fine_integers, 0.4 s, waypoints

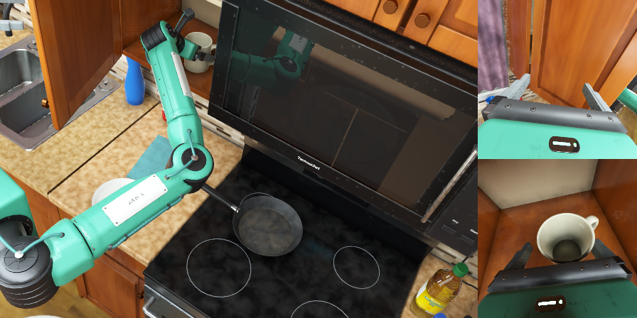R 821 48 1438, 80 11 -59, 14 -99 1, 110. L 415 260 1606, 83 -55 -7, -55 -83 4, 110. Camera -69 -747 2303, 57 36 -74, 65 -74 14
82085,4819,143833,-27435,-1912,-13974,11000,41487,25977,160631,19557,-5530,18051,11000

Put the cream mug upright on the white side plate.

80350,9244,143870,-28050,-118,-14241,11000,41541,26055,160611,19563,-5536,18051,11000
